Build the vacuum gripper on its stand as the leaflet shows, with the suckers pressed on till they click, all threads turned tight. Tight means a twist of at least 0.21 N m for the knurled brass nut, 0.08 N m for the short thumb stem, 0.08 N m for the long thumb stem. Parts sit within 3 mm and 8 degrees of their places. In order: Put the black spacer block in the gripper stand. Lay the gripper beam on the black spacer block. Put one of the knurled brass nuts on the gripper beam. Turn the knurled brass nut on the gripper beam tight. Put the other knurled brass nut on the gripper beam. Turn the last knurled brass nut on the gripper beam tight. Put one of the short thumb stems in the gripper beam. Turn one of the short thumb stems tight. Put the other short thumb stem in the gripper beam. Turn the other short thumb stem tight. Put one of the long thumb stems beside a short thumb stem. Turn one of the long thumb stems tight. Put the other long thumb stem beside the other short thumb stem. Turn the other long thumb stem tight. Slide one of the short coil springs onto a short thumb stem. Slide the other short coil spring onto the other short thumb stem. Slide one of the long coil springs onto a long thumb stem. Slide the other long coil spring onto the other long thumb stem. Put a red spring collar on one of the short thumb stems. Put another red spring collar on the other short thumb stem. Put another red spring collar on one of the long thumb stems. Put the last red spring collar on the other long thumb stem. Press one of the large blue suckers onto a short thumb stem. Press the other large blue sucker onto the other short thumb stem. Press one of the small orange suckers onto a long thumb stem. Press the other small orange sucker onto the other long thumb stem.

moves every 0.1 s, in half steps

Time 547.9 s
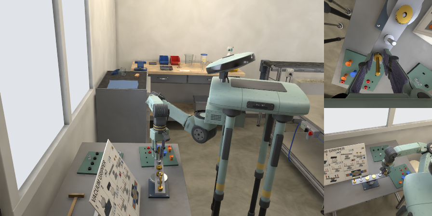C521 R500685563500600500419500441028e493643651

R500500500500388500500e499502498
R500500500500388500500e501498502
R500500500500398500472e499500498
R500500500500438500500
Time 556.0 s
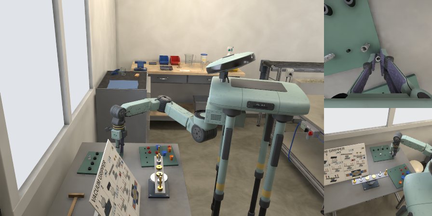C521 R442707606500600500532500595011e506654669

hold
hold
hold
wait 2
R500488500
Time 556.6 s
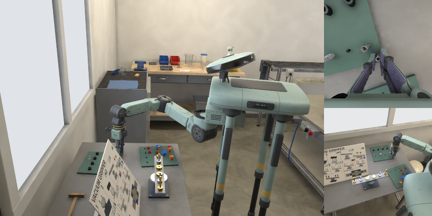C521 R442707606500600500532500595011e506654669

R502474499
R504456492
R511446481
R525440457e489474483
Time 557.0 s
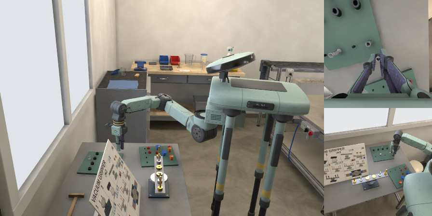C521 R443698604500600500532500595011e506650668

R542438434
R555440412
R561446403
R564452398
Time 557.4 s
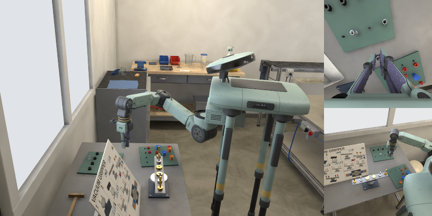C521 R452687590500600500532500595011e502642662

R564456395
R566458394
R566460391
R566464394
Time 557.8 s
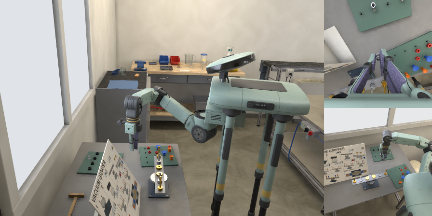C521 R468677565500600500532500595011e496633649

R568466392e468468418
R566466391e456492410
R566468391e460492402
R568470389e468488395
